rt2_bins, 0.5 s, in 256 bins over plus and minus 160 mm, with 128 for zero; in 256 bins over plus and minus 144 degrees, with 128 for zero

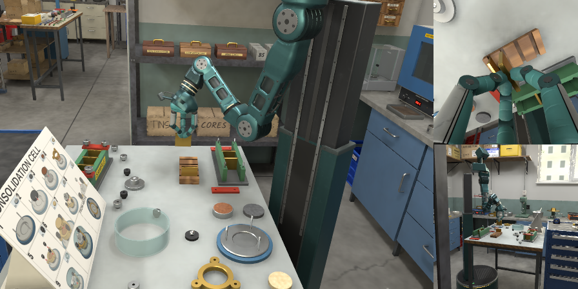R 180 -342 1005, -2 -4 -100, -99 10 1, 1, tips 0 -5 151, 13 8 152, -6 3 151. Base. Camera 938 611 1538, -63 -65 -42, -74 67 7

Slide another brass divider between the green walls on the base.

0 128 128 128 128 128 128 191 128 128 128 128 128 128 128 128 128 49 128 128
